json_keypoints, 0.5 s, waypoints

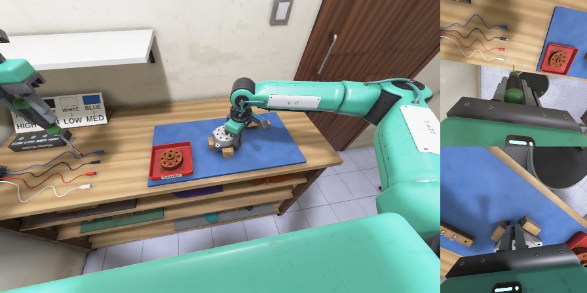R 534 -152 77, 0 0 -100, -70 71 1, 8. L 493 348 302, 0 0 -100, -2 -100 0, 29. Base. Head -10 50. Camera 131 -13 549, 63 -11 -77, -17 -98 0
{"right": {"points": [534.6, -152.2, 197.1, 543.7, -161.5, 77.0, 524.4, -141.8, 77.2]}, "left": {"points": [492.8, 348.2, 421.6, 492.1, 323.7, 301.6, 492.9, 372.5, 301.6]}, "base": [0.0, 0.0, 0.000], "head": [-0.175, 0.871]}

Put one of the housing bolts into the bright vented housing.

{"right": {"points": [534.1, -152.6, 205.0, 548.6, -167.2, 84.9, 518.8, -136.8, 85.1]}, "left": {"points": [492.7, 348.5, 421.9, 492.2, 338.3, 301.9, 492.6, 358.3, 301.9]}}
